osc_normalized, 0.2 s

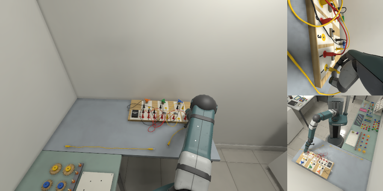R 554 -505 43, -3 -64 -77, 100 -9 4, 1, tips 17 35 106, 19 56 108, 6 45 63. Base. Camera 19 141 873, 72 -29 -63, -37 -93 0

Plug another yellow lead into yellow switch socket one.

[0.008, 0.035, 0.008, -0.073, -0.011, 0.049, 1.00, -0.006, 0.006, 0.000, 0.001, -0.004, -0.009, 0.000, 0.000, 0.000, 0.000, 0.000, 0.000]
